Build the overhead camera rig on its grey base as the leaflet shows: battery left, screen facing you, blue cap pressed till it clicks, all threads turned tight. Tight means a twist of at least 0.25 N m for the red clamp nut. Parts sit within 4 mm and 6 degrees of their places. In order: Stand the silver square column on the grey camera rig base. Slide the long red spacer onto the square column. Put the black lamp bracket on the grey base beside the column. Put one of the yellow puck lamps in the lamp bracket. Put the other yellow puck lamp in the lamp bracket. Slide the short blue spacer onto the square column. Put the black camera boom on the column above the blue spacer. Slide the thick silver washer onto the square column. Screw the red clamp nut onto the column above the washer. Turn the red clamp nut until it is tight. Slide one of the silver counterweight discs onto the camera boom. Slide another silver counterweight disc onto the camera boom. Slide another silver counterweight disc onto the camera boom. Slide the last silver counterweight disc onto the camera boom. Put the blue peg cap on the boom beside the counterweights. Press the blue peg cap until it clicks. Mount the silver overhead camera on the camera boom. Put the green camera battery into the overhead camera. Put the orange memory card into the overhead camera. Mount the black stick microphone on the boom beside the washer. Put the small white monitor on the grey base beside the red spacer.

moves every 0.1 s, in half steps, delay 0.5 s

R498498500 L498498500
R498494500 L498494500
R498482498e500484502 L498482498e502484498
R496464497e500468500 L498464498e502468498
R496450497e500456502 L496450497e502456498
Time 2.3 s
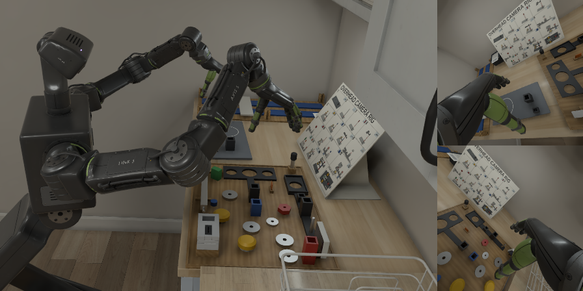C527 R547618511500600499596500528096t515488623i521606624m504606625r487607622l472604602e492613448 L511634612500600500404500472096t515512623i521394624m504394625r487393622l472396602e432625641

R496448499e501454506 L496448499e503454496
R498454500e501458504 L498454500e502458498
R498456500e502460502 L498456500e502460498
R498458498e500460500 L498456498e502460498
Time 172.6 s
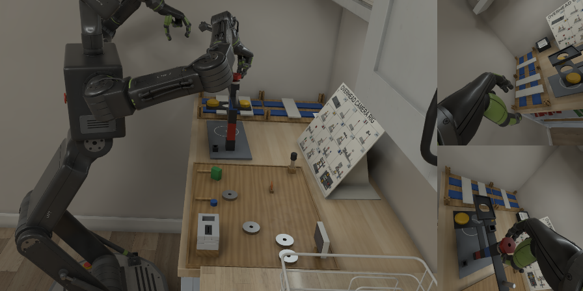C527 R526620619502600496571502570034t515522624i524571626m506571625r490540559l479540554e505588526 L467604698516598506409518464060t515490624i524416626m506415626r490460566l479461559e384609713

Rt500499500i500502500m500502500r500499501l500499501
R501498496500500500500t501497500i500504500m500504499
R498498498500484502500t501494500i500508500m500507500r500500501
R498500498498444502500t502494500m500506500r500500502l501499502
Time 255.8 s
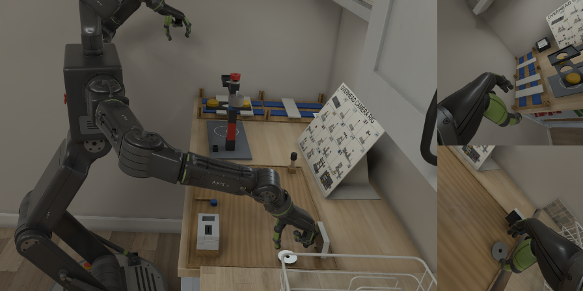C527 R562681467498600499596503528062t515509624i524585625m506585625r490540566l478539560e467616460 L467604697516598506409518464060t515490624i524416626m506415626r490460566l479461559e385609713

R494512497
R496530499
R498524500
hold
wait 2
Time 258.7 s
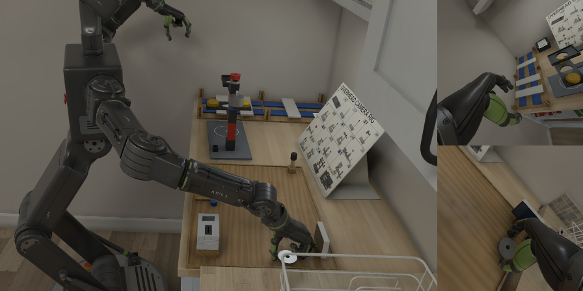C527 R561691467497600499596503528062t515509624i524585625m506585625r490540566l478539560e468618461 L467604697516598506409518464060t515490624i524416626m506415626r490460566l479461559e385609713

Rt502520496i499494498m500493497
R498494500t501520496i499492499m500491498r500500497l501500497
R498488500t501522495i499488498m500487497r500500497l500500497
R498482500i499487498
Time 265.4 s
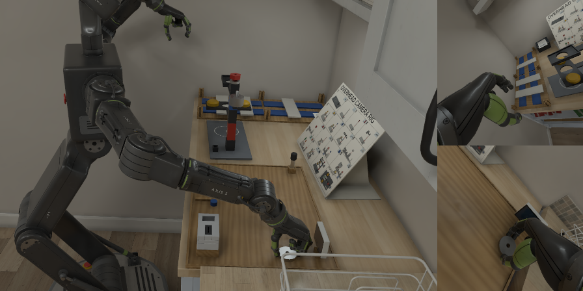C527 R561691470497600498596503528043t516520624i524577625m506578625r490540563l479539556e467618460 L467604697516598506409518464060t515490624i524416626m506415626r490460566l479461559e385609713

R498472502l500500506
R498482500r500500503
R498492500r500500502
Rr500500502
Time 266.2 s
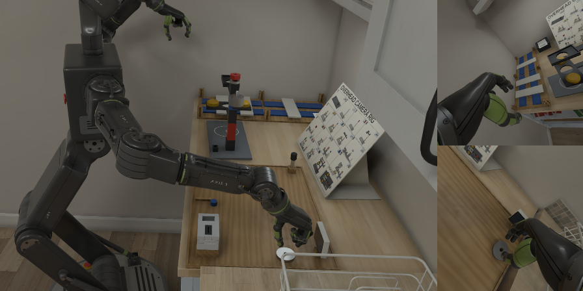C527 R561682470497600498596503528031t515524624i524570625m506570625r490540563l479539559e466617459 L467604697516598506409518464060t515490624i524416626m506415626r490460566l479461559e385609713

R496506499t500497500
R498508500i500501500
R498508500
R496508497
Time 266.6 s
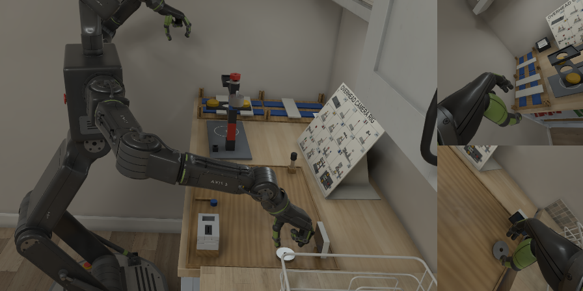C527 R561683470497600498596503528053t515514624i524581625m506581626r491540565l479539560e466617459 L467604697516598506409518464060t515490624i524416626m506415626r490460566l479461559e385609713

R496508497
R498508500
R498508502
R498508502
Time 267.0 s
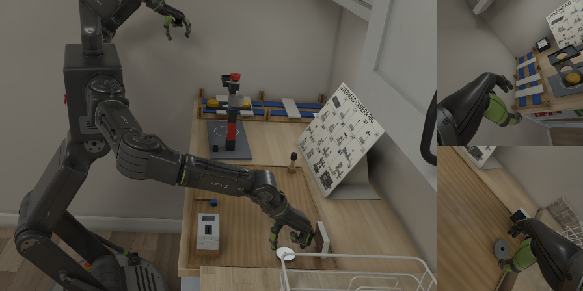C527 R561685470497600498596503528062t515508624i524585625m506585625r490540566l479539560e466617460 L467604697516598506409518464060t515490624i524416626m506415626r490460566l479461559e385609713

R498508502
R500510500
R500510500
R498508502
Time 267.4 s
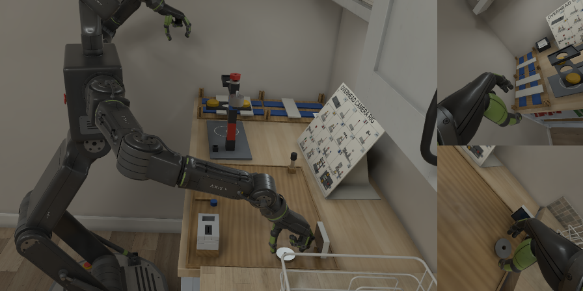C527 R560687469497600498596503528062t515508624i524585625m506585625r490540566l479539560e466617460 L467604697516598506409518464060t515490624i524416626m506415626r490460566l479461559e385609713

R498508502
R498508500500500500500
R498498500
hold
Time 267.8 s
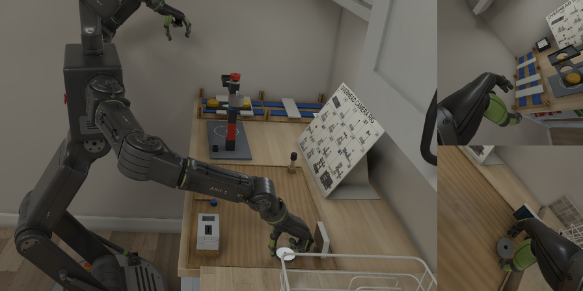C527 R561690469497600498596503528062t515508624i524585625m506585625r490540566l479539560e467618460 L467604697516598506409518464060t515490624i524416626m506415626r490460566l479461559e385609713

hold
hold
hold
hold
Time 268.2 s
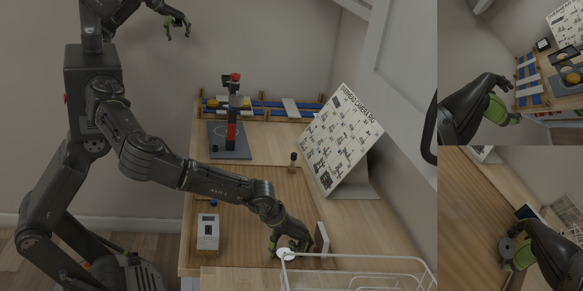C527 R561691470498600498596503528062t515508624i524585625m506585625r490540566l479539560e467618460 L467604697516598506409518464060t515490624i524416626m506415626r490460566l479461559e385609713

hold
R496500499501500496500m501501500
R496500499501500492500
R496500499503500494500
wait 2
Rm499500500
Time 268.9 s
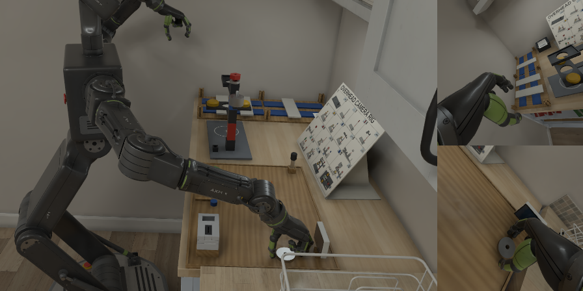C527 R561691469498600498596503528062t515508624i524585625m506585625r490540566l479539560e467618460 L467604697516598506409518464060t515490624i524416626m506415626r490460566l479461559e385609713

Rt500512500i500488500m499488500
hold
Rt500512500i500488500m500488500
Rt500498500i500498500m500495500
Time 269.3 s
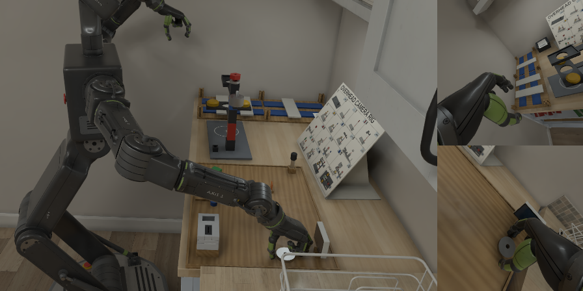C527 R560691469501600500596499528062t515509624i524585625m507586625r490540566l479539560e466618460 L467604697516598506409518464060t515490624i524416626m506415626r490460566l479461559e385609713

Rt501503499m500499499
Rt501510498i499496499m500497498r500500498l500500498
Rt501517497i499494498m500495498r500500497
Ri499493499m500494499l501500497
Rt501517498i499492499m500492499r500500497
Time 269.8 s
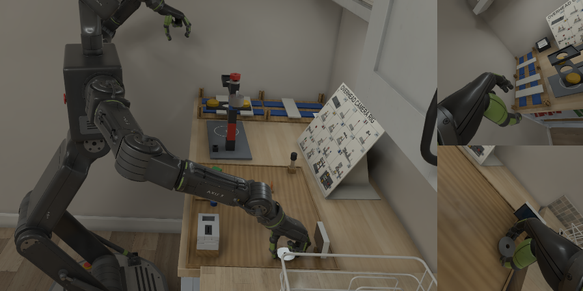C527 R560691469501600500596500528045t515516625i524575626m506575626r490540566l479539560e466618460 L467604697516598506409518464060t515490624i524416626m506415626r490460566l479461559e385609713

Rt501516498i499491499m500492498r500500497l501501497
hold
Rr499500497l500500498
Rl500500498
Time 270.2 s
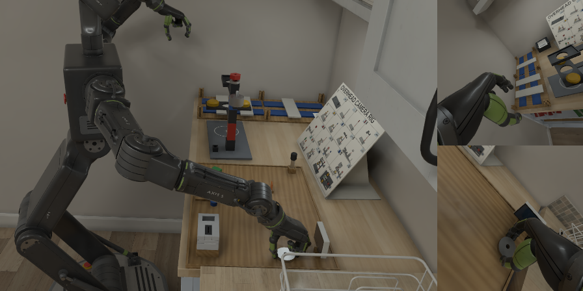C527 R560691469501600500596499528043t515516624i524574625m506575625r491540563l479539558e466618460 L467604697516598506409518464060t515490624i524416626m506415626r490460566l479461559e385609713

R498496500
R498494500r500501498l500501498
R500490502
R500484502
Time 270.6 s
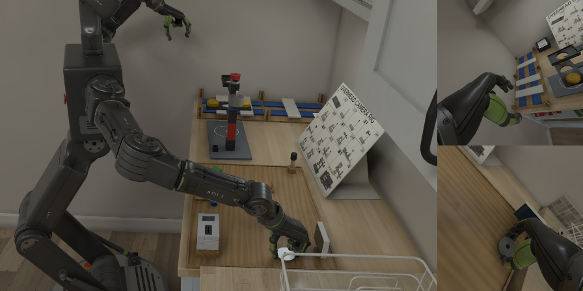C527 R560691469501600500596499528043t515516624i524574625m506574625r490540560l479540554e466618460 L467604697516598506409518464060t515490624i524416626m506415626r490460566l479461559e385609713

R498480500r500502499l500501499
R496476499
R498472502
R498470502
R498470502
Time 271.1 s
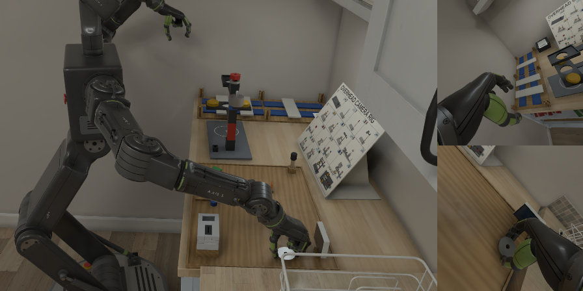C527 R560690469501600500596499528043t515516624i524574625m506574625r490541557l478541552e465618459 L467604697516598506409518464060t515490624i524416626m506415626r490460566l479461559e385609713

R498472500
R498480500
hold
hold
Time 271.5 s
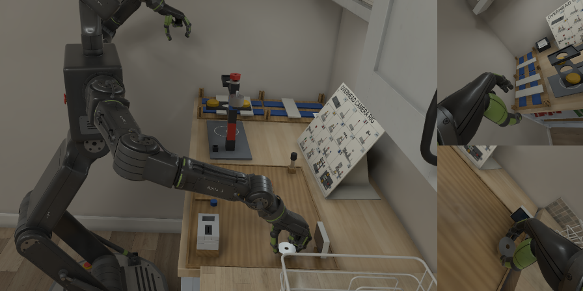C527 R560686469501600500596499528043t515516624i524574625m506574625r490542556l478542551e464617459 L467604697516598506409518464060t515490624i524416626m506415626r490460566l479461559e385609713

hold
R495474515
R491452533498498500500
R483438556498494498500
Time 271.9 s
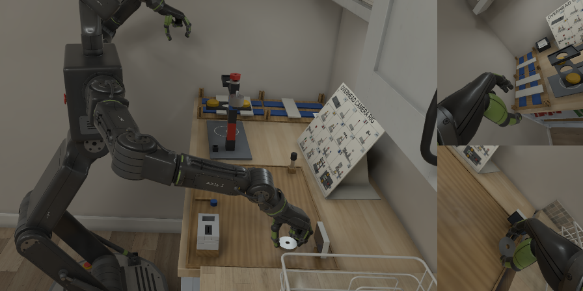C527 R560682469501600500596499528043t515516624i524574625m506574625r490542556l478542551e463617458 L467604697516598506409518464060t515490624i524416626m506415626r490460566l479461559e385609713

R478436575500490500500
R476438585502486500500
R475440589502484500500
R475442589500482500500
R475444591500480500500
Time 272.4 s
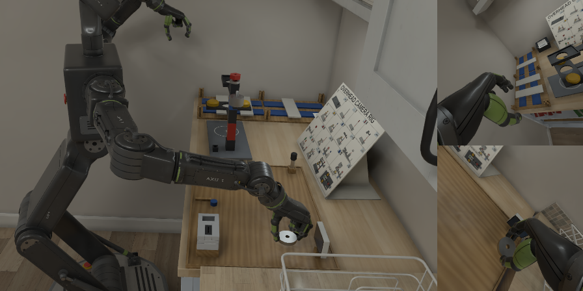C527 R559676474501600499596499529043t515516624i524574625m506574625r490542556l478542551e461615457 L467604697516598507409517464060t515490624i524416626m506415626r490460566l479461559e385609713

R475446593502480502500
R475446593502480502500
R475446591502478500500
R475448591500478500500e534488518
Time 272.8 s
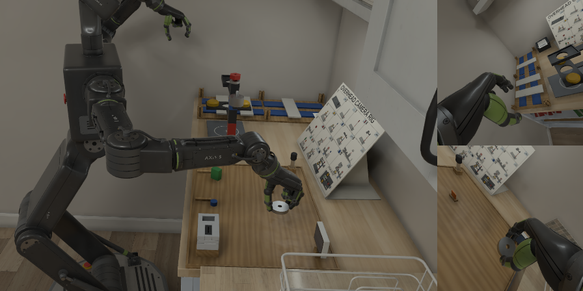C527 R554663492501600500592499539043t515516624i524574625m506574625r490542556l478542551e460614457 L467604697516598506409518464060t515490624i524416626m506415626r490460566l479461559e385609713

R475448593500478500500e539484521 Le494498499
R474448595502478500500e542482527
R475450593502478500500
R475450593502478500500
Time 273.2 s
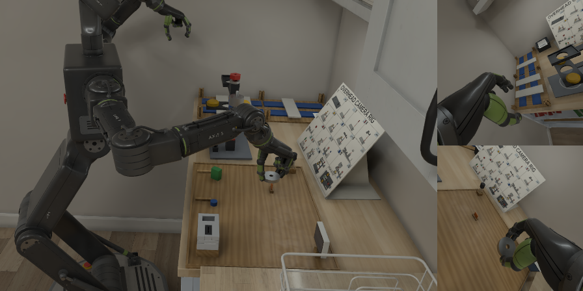C527 R550653510501600500586499551043t515516624i524574625m506574625r490542556l478542551e464614459 L467604697516598506409518464060t515490624i524416626m506415626r490460566l479461559e385609713

R475450593502478500500
R473452593502478502500
R472452595500480500500
R472454595500480500500
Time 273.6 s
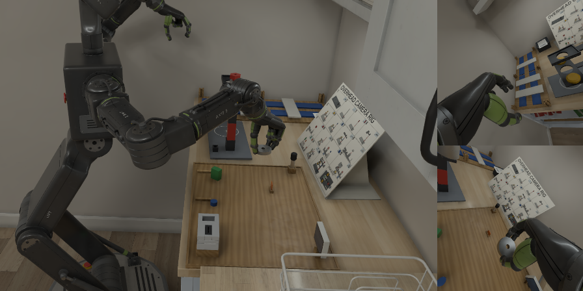C527 R545642530501600501577499564043t515516624i524574625m506574625r490542556l478542551e472611463 L467605698516598506409517464060t515490624i524416626m506415626r490460566l479461559e384609713

R474454595502480500500e547466560
R474456595502482500500
R472458595502484500500
R472462595502484500500
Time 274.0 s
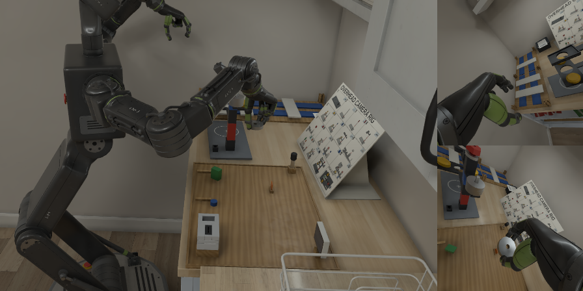C527 R539630554500600502563499577043t515516624i524574625m506574625r490542556l478542551e486606475 L467604698516598506409517464060t515490624i524416626m506415626r490460566l479461559e385609713

R475470591502488500500
R476480583500490500500
R483500558
R489516531e509498522
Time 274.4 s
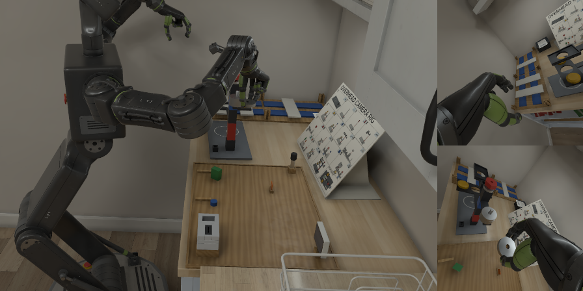C527 R534622572499600502553499585043t515516624i524574625m506574625r490542556l478542551e494600485 L467604698516598506409517464060t515490624i524416626m506415626r490460566l479461559e385609713

R494516509e502502502
hold
R499498496502500500500
hold
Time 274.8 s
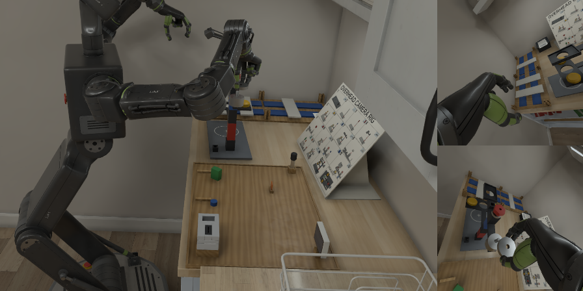C527 R529616593499600501545499590043t515516624i524574625m506574625r490542556l478542551e501595500 L467604698516598506409517464060t515490624i524416626m506415626r490460566l479461559e385609713

hold
hold
R499498496
R499500494
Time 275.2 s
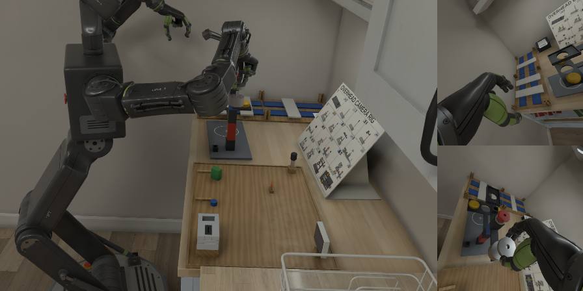C527 R527619597499600502544499590043t515516624i524574625m506574625r490542556l478542551e502595503 L467604698516598506409518464060t515490624i524416626m506415626r490460566l479461559e385609713

hold
hold
hold
hold
